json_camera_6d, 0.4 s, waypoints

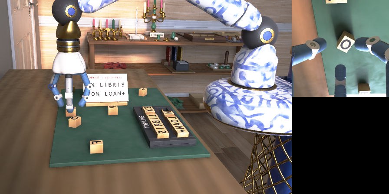R -209 19 872, -4 95 31, 94 14 -32, 46, tips 0 -31 147, 27 16 147, -27 16 146. Base. Camera 377, 5 -95 -32
{"arm": {"position": [-0.209, 0.019, 0.872], "rotation": [0.348, -0.276, 0.896, 0.937, 0.139, -0.321], "gripper": 0.046, "thumb": [0.000, -0.031, 0.147], "index": [0.027, 0.016, 0.147], "middle": [-0.027, 0.016, 0.146]}, "base": [0.000, 0.000, 0.000]}

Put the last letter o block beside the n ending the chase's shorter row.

{"arm": {"position": [-0.209, 0.033, 0.877], "rotation": [0.354, -0.281, 0.892, 0.934, 0.153, -0.322], "gripper": 0.046, "thumb": [0.000, -0.031, 0.147], "index": [0.027, 0.016, 0.147], "middle": [-0.027, 0.016, 0.146]}, "base": [0.000, 0.000, 0.000]}
